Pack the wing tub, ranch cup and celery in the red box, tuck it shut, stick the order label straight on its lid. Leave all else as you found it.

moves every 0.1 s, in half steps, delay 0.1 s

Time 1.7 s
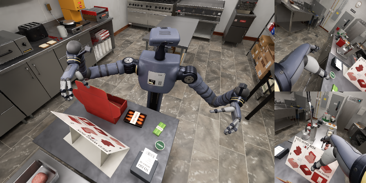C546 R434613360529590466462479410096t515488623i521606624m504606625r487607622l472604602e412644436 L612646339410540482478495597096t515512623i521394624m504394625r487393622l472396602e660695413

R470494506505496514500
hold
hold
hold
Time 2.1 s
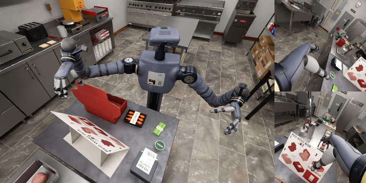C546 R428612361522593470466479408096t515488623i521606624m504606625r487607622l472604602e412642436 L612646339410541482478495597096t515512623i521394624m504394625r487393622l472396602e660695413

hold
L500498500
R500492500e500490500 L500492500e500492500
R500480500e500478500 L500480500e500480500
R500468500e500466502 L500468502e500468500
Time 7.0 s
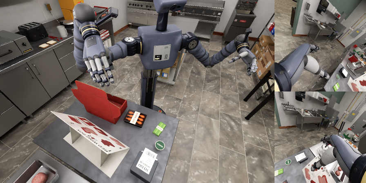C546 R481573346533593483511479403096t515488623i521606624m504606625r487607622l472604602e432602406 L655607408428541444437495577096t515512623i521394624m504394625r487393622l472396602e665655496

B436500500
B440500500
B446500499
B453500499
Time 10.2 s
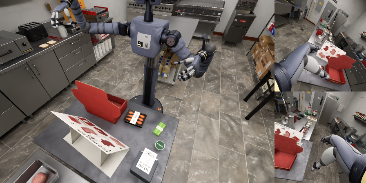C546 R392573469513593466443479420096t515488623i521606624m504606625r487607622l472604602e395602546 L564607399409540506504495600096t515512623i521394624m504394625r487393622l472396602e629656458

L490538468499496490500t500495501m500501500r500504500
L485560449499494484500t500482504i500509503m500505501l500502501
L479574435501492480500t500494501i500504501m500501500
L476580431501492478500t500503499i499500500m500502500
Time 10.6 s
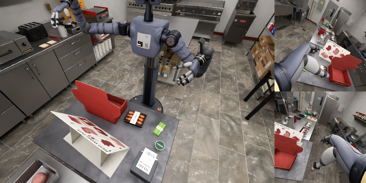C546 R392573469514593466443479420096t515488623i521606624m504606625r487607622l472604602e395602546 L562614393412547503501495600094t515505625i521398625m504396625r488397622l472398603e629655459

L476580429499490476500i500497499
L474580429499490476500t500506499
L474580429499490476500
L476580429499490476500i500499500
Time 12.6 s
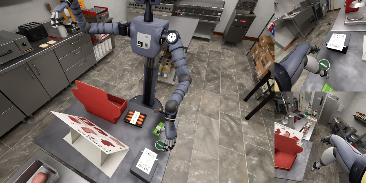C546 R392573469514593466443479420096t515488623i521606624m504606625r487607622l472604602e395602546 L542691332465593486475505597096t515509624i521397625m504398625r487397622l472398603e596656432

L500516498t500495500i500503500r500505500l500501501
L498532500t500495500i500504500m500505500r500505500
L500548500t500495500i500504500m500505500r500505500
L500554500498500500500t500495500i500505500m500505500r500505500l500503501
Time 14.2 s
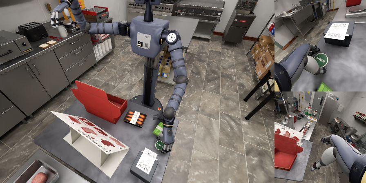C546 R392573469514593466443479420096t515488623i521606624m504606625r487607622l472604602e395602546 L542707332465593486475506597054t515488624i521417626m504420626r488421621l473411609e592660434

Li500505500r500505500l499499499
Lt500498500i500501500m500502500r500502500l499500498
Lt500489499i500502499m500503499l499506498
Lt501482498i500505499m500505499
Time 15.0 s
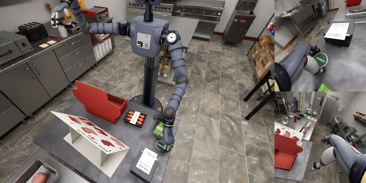C546 R392573469514593466443479420096t515488623i521606624m504606625r487607622l472604602e395602546 L542707332465593486475506597050t516485624i521420625m504421626r488426622l472424609e592660434

L489446527500504500500
L477444553500508500500
L460450574500512500500e537506520
L446456583500516500500
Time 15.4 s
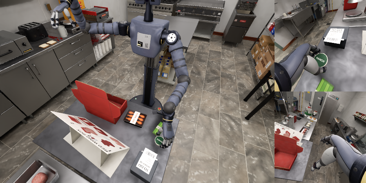C546 R392573468514593466443479420096t515488623i521606624m504606625r487607622l472604602e395602546 L540697338465593486477506597049t516485624i521421625m504422625r488428622l472425609e597660436

L434466584502516500500
L426472580502516500500
L420476578502516500500
L416478577502516500500
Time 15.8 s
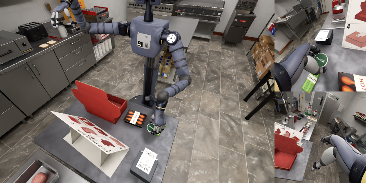C546 R392573469514593466443479420096t515488623i521606624m504606625r487607622l472604602e395602546 L527689355464593490488506599049t516485624i521421625m504422625r488428622l472425609e599662440

L414480573500516500500
L412482569500518502500e462510498
L411484567500518502500e456508496
L411486567502516500500e448510499
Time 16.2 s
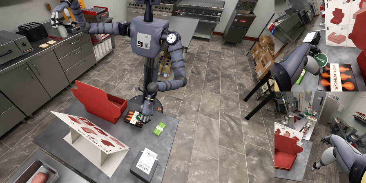C546 R392573469514593466443479420096t515488623i521606624m504606625r487607622l472604602e395602545 L508685371463593494500506600049t516485624i521421625m504422625r488428622l472425609e592666441

L407488565502516500500e440510499
L407488563500516500500e438508499
L407490561500516500500e434506501
L405490561500516500500e432504504
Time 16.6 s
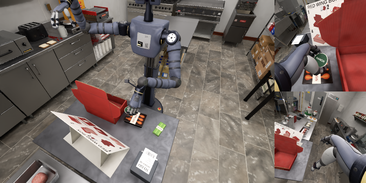C546 R392573469513593466443479420096t515488623i521606624m504606625r487607622l472604602e395602546 L489683386462593499512505599049t516485624i521421625m504422625r488428622l472425609e580668440

L405492559500516502500e428500504
L405492557500514502500e430494504
L403494557500514500500e435480489
L403494555500516500500e433476489
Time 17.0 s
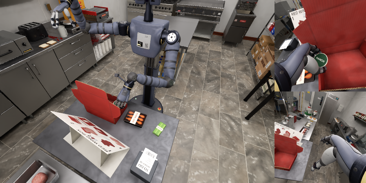C546 R392573469513593466443479420096t515488623i521606624m504606625r487607622l472604602e395602546 L468681399462593504523505597049t516485624i521421625m504422625r488428622l472425609e565668441

L403496553500516500500e428482502
L401498553500516500500e423482512
L400500549500516500500e421478516
L402500545500514502500e426468508
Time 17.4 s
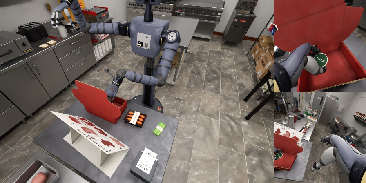C546 R392573468513593466443479420096t515488623i521606624m504606625r487607622l472604602e395602546 L447680410464593508535505594049t516485624i521421625m504422625r488428622l472425609e549663441

L418504534500512502500e443458491
L439504521500508502500e459456480
L468504508500504500500e479472485
L492500500500502500500
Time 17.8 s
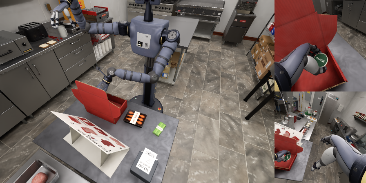C546 R391573469514593466443479420096t515488623i521606624m504606625r487607622l472604602e395602546 L428681418464593511543505590049t516485624i521421625m504422625r488428622l472425609e536655440

hold
hold
L502518502e506500496
L502538502e510498491
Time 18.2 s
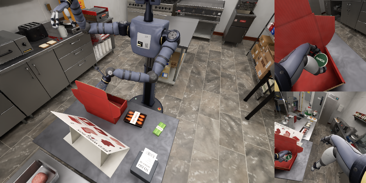C546 R392573469514593466443479420096t515488623i521606624m504606625r487607622l472604602e395602546 L427681418464593512544505590049t516485624i521421625m504422625r488428622l472425609e535654440

L502552500e508506500
L502558500e505514510
L500564502e505512510
L500562502t500483498i499509499m501508499e502502502
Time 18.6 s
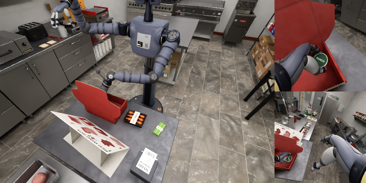C546 R392573468514593466443479420096t515488623i521606624m504606625r487607622l472604602e395602546 L427692419464593512544505590049t516485624i521421625m504422625r488428622l472425609e537655440

L500554502
L502542500e500498498
L502532500e498494494
L502522498e498494496
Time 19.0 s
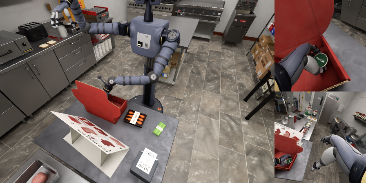C546 R392573469514593466443479420096t515488623i521606624m504606625r487607622l472604602e395602546 L427703419464593512544505590049t515486624i521420625m504422626r488428622l472425609e537655440

L500512500e498498498
Le500498498
hold
hold
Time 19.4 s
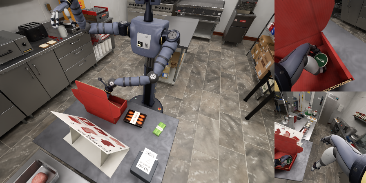C546 R392573469514593466443479420096t515488623i521606624m504606625r487607622l472604602e395602545 L427707419464593512544505590049t515486624i521420625m504422626r488428622l472425609e536655440

hold
Lt500487498i500507499m500506498
Lt500496500i500502500m500502500
Lt500501500i500499500m500499500r500499500l500499500
Lt500502500i500498500m500498500r500497500l500497500
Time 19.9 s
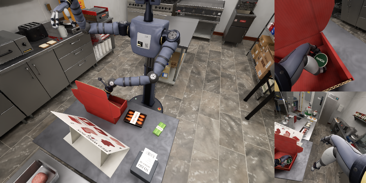C546 R392573469514593466443479420096t515488623i521606624m504606625r487607622l472604602e395602545 L427707419464593512544505590051t515487624i521420625m504421626r488428622l472425609e536654440

Lt500503500i500497500m500497500r500496500l500496500
Lt500504500i500496500m500496500r500495500l500495500
Lt500507500i500492500m500492500r500486500l501488500
Li500495500l501490500
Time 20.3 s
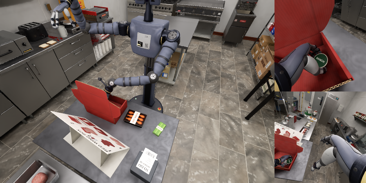C546 R392573469514593466443479420096t515488623i521606624m504606625r487607622l472604602e395602546 L427707419464593512544505590059t515490624i521416625m504417626r488423622l472420609e536654440

hold
Lt500501500l500499500
L500498500l500499500
L500482500l499498500
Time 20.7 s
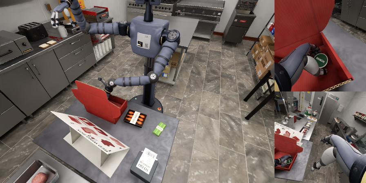C546 R392573469514593466443479420096t515488623i521606624m504606625r487607622l472604602e395602546 L427707419464593512544505590069t515495624i521412625m504412626r488411622l473411609e536654440

L500460500
L502434500l500499500
L502416500
L500406500e501468474
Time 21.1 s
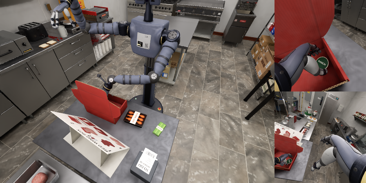C546 R392573469514593466443479420096t515488623i521606624m504606625r487607622l472604602e395602546 L427696419464593512543506590068t515495624i521412625m504412626r488411622l472410609e537653437

L506408500e503466472
L533426484e526476467
L562452469500498498500e554488461
L586476459498498496500
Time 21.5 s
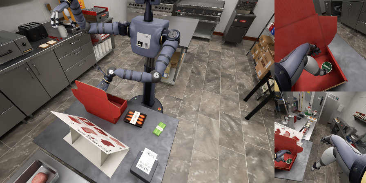C546 R391573469514593466443479420096t515488623i521606624m504606625r487607622l472604602e395602546 L432679417464593511543506590068t515495624i521412625m504412626r488411622l473409609e539647431

L596490455498498496500
L600502455500498496500
L598508455500498496500e593500477
L598510455498496496500e593496481
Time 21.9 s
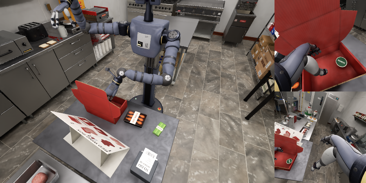C546 R392573468514593466443479420096t515488623i521606624m504606625r487607622l472604602e395602546 L453677407466594509542506591068t515495624i521412625m504412626r488411622l473409609e557647424

L598512457e593494487
L598514457498498496500e594494493
L598516455498498496500e590490497
L596520455498498496500e588488503
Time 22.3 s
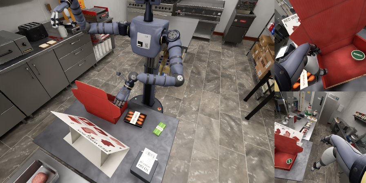C546 R392573469514593466443479420096t515488623i521606624m504606625r487607622l472604602e395602546 L474680397469595507540507592068t515495624i521412625m504412626r488411622l473409609e577646421

L596522455e587486507
L594530457500496496500e583484512
L588534459498496496500
L570534466
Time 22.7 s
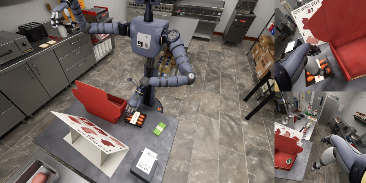C546 R392573469514593466443479420096t515488623i521606624m504606625r487607622l472604602e395602546 L494685388471595505538507592068t515495624i521412625m504412626r488411622l473409609e596643423

L549532477500498498500
L523518489
hold
hold
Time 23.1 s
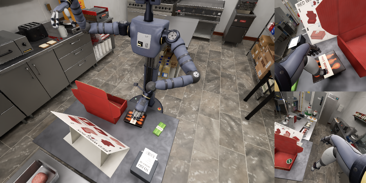C546 R392573469514593466443479420096t515488623i521606624m504606625r487607622l472604602e395602546 L503690384472596504537507593068t515495624i521412625m504412626r488411622l473409609e604642425

hold
hold
hold
Lt500501500i500498500m500500499
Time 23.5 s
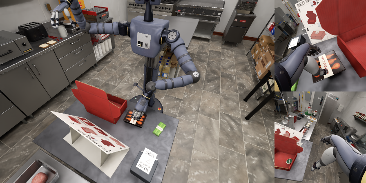C546 R392573469514593466443479420096t515488623i521606624m504606625r487607622l472604602e395602546 L503690384472596504537507593068t515495624i521412625m504412626r488411622l473409609e604642425

L500500500t500511499i500487497m500493498r500497500
Lt499525495i500473491m500482496r500485497l499493497
Lt500534488i500467486m500471491r500475493l498483491
Lt499530484i500472485m500466485r500466486l497471480
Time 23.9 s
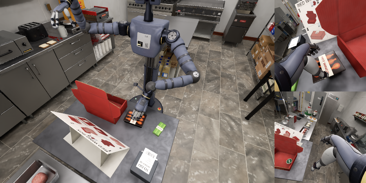C546 R392573469514593466443479420096t515488623i521606624m504606625r487607622l472604602e395602546 L503690384472596504537507593096t514512622i521392620m504399623r488402620l472406607e604642425

Lt499517487m500476487l498473478
Lt500506493
Lt501502497m500496497r500493495
hold
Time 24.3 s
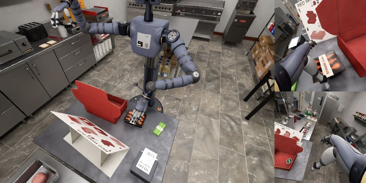C546 R392573469514593466443479420096t515488623i521606624m504606625r487607622l472604602e395602546 L503690384472596504537507593096t514535607i521371608m504370609r488373607l470376585e604642425

L500510500t501496504i500505504m500505504r500505504l501504505
L500526500r500505504
L498542500t500496504i500505504m500505504r500505504l501505505
L498552500498500500500t500497503i500504504m500505504r500504504l501505505
